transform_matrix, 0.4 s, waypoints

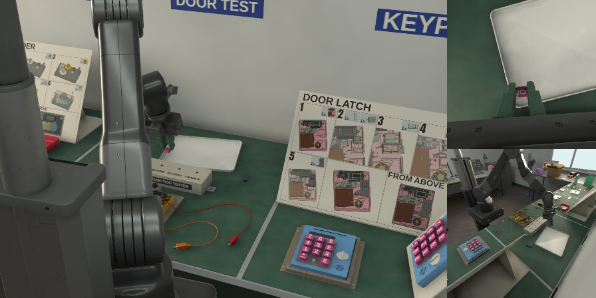R 674 172 836, 35 -3 -94, -7 -100 0, 16. Base. Camera -589 -344 1562, 85 23 -48, 27 -96 1
matrix: 0.936 -0.070 0.346 0.674 -0.065 -0.998 -0.026 0.172 0.347 0.002 -0.938 0.836; gripper: 0.016
base: 0.000 0.000 0.000

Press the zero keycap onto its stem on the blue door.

matrix: 0.937 0.089 0.337 0.653 0.084 -0.996 0.028 0.130 0.338 0.003 -0.941 0.873; gripper: 0.000
